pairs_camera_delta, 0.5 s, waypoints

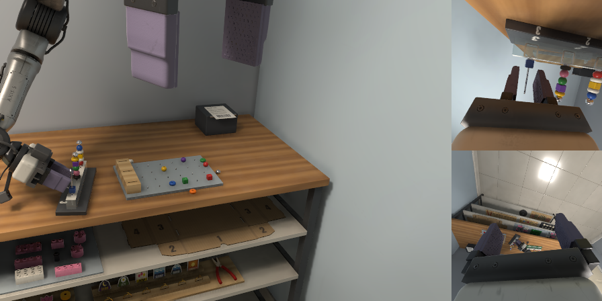R -18 -75 343, -8 90 43, -62 29 -73, 94. L -383 69 1021, 79 48 38, -16 -44 88, 28. Base. Camera 610, 8 -90 -43

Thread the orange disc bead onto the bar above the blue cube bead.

R: position x=+0 y=+0 z=+0 | L: position x=+34 y=-74 z=-25 rotation rx=-0.9 ry=+3.3 rz=+7.3
